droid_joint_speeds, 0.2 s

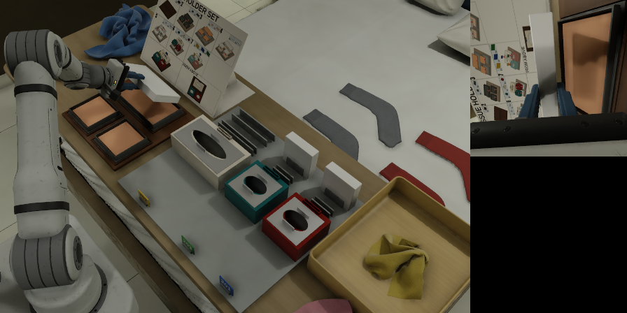R joints -57 51 90 -90 43 -138, 568 500 131, 82 1 -57, -57 1 -82, 25. Torso joints 537. Camera 32 -579 1145, 43 49 -76, 76 -66 0

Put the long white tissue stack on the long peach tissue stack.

[0.00, 0.08, -0.02, -0.09, -0.03, 0.04, 0.84, 0.000]
